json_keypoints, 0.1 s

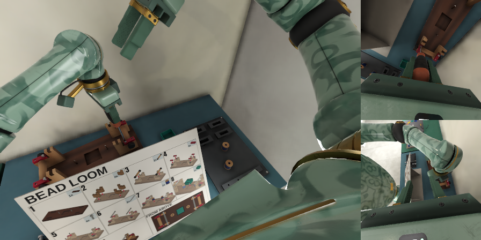R 414 -100 468, 0 71 -70, 100 0 0, 44. L 497 -24 230, 0 0 -100, 96 28 0, 29. Base. Head -31 50. Camera 106 -39 608, 55 -32 -77, -51 -86 0
{"right": {"points": [414.3, -185.2, 552.2, 382.2, -99.6, 468.1, 446.2, -99.7, 468.0]}, "left": {"points": [496.8, -23.8, 350.0, 520.5, -17.0, 230.0, 473.5, -30.5, 229.9]}, "base": [0.0, 0.0, 0.000], "head": [-0.535, 0.881]}

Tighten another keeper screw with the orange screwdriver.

{"right": {"points": [414.6, -185.0, 552.1, 382.5, -99.4, 468.0, 446.5, -99.5, 467.9]}, "left": {"points": [499.2, -23.5, 354.5, 516.2, -15.6, 234.5, 480.4, -30.4, 234.6]}, "base": [-0.1, -0.1, 0.000], "head": [-0.537, 0.879]}
